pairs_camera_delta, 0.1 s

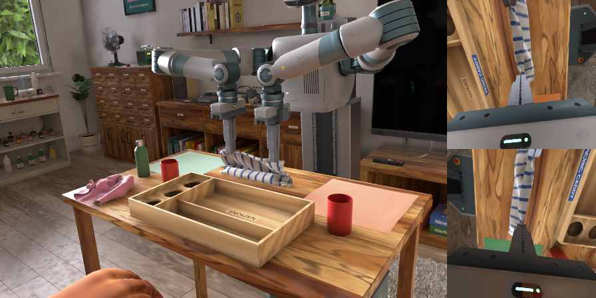R 25 2 1278, 6 96 28, -64 25 -72, 2. L 158 27 1167, 6 96 28, 64 -25 72, 2. Base. Camera 460, -6 -96 -28

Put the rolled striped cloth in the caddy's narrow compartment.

R: position x=-13 y=+24 z=-9 rotation rx=-0.2 ry=+0.0 rz=+0.1 grip=-2 | L: position x=-14 y=+24 z=-9 rotation rx=-0.2 ry=+0.0 rz=+0.2 grip=-2 | base forward=+0 left=+0 turn_left=+0.0
